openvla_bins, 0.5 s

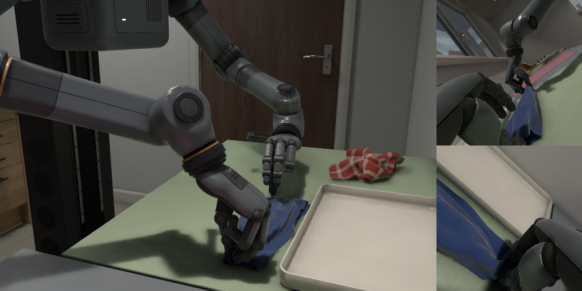R 30 156 622, -10 95 29, 93 19 -31, 0, tips 15 36 124, 24 50 125, 6 50 125, -14 43 56. L 111 77 840, -14 90 -41, 16 43 89, 39, tips 17 -19 123, 26 -75 125, 6 -75 125, -13 -40 67. Base. Camera 333, 0 -97 -26

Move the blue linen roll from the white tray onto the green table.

128 128 128 128 128 128 0 128 128 128 128 128 128 128 128 128 128 128 128 128 131 129 128 128 128 106 128 128 128 128 128 128 128 128 128 128 128 128 128 128 128
